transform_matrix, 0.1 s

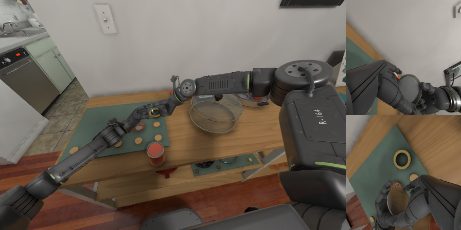R 543 -2 909, -7 98 -19, 34 -16 -93, 42, tips 13 4 105, 13 80 106, 5 37 56, -8 35 49, -18 34 45. L 545 10 907, -1 -98 18, -100 3 9, 61, tips 12 11 103, 13 -89 104, 5 -37 62, -8 -34 56, -18 -33 50. Base. Head -11 45. Camera 134 -16 1277, 69 -13 -71, -19 -98 0
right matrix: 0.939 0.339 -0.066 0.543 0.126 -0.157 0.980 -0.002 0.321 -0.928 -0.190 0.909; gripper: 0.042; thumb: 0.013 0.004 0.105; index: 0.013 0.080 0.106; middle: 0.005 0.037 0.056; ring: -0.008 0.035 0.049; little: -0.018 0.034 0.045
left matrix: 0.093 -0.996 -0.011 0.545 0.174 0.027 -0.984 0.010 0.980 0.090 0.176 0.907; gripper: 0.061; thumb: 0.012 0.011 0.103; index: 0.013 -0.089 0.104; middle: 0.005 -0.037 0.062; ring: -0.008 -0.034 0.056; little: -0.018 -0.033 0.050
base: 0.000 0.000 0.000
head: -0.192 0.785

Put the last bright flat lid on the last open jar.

right matrix: 0.939 0.339 -0.066 0.543 0.126 -0.157 0.980 -0.001 0.321 -0.928 -0.190 0.909; gripper: 0.027; thumb: 0.013 0.009 0.104; index: 0.013 0.075 0.107; ring: -0.008 0.034 0.050
left matrix: 0.093 -0.996 -0.011 0.545 0.175 0.027 -0.984 0.032 0.980 0.089 0.177 0.903; little: -0.017 -0.033 0.050
